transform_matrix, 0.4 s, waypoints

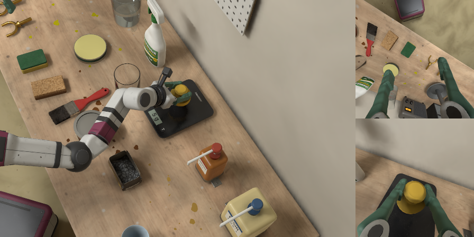R 528 -658 101, 67 -52 -53, -61 -79 0, 36. L 524 -50 306, 0 0 -100, 0 100 0, 100. Camera -233 -761 1293, 48 7 -87, 26 -96 7
right matrix: 0.422 -0.612 0.669 0.528 -0.324 -0.791 -0.519 -0.658 0.847 0.002 -0.532 0.101; gripper: 0.036
left matrix: -1.000 0.000 0.001 0.524 0.000 1.000 0.000 -0.050 -0.001 0.000 -1.000 0.306; gripper: 0.100

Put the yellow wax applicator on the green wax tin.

right matrix: 0.448 -0.552 0.703 0.547 -0.296 -0.834 -0.466 -0.604 0.844 0.000 -0.537 0.182; gripper: 0.027
left matrix: -1.000 0.000 0.002 0.524 0.000 1.000 -0.001 -0.050 -0.002 -0.001 -1.000 0.306
